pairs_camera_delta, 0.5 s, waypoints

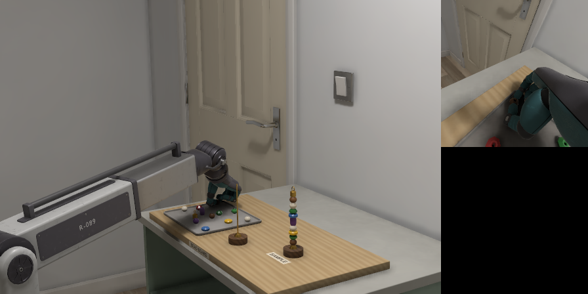R -10 170 1956, -23 87 44, 67 -19 72, 0, tips 18 34 104, 19 60 104, 6 33 79, -8 29 71, -17 31 63. Base. Camera 615, -3 -98 -22

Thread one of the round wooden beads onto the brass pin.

position x=+1 y=-35 z=-18 thumb thumb_x=+1 thumb_y=+1 thumb_z=-2 index index_x=+1 index_y=-3 index_z=-2 middle middle_x=+0 middle_y=+0 middle_z=-1 ring ring_x=+0 ring_y=+0 ring_z=-1 little little_x=+0 little_y=+0 little_z=+1 | base forward=+0 left=+0 turn_left=+0.0
